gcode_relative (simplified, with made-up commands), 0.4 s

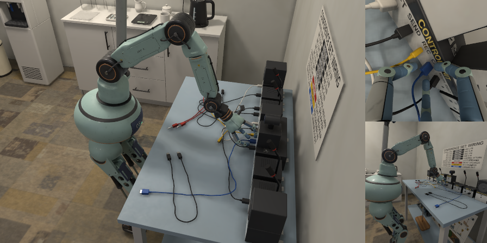R 621 -18 53, 73 -1 -69, 36 -84 39, 41, tips 0 -29 146, 24 14 146, -25 14 146. Base. Camera 596 -1158 1027, -20 76 -62, 97 25 0

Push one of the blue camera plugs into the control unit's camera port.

G91 G1 X-25.1 Y2.2 Z16.6 A0.0 B-0.2 C-4.3 S55.2
M100 (index) -2.0 -1.4 0.5
M100 (middle) 2.1 -0.6 0.1
